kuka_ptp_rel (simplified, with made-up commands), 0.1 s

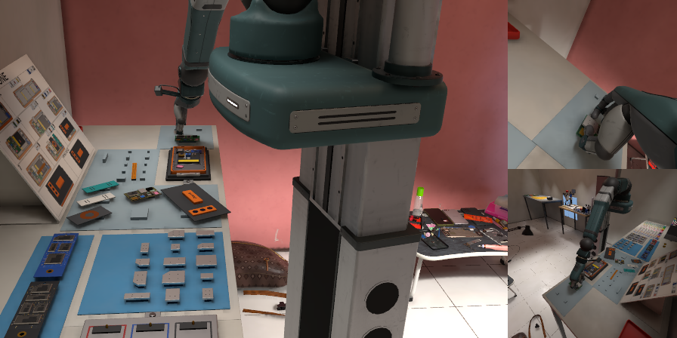R joints 91 84 58 2 12, 72 -708 24, 12 -1 -99, -18 -98 -1, 8, tips 18 30 107, 18 62 108, 7 44 63. Torso joints 803. Base. Camera 355 767 527, -31 -87 -38, -95 32 3

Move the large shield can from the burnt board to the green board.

PTP_REL {A1 0.12, A2 0.95, A3 -1.62, A4 0.68, A5 -0.09}
GRIP(0.0)
